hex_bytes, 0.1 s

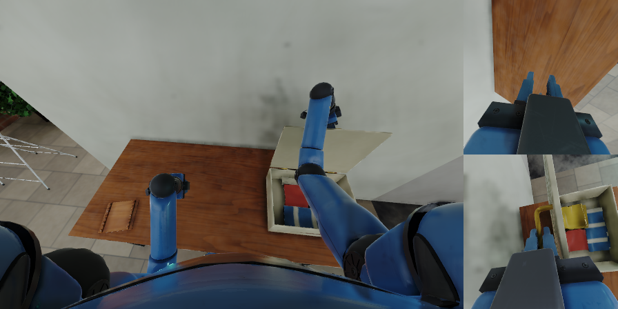R 468 511 529, 59 81 -2, -9 5 -99, 14. L -214 641 296, -2 91 40, 4 40 -91, 30. Base. Camera 948, 0 80 60, 100 0 0

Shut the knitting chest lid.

80D8857EF85D7FF83CDC9800800800800800800AF4800800800
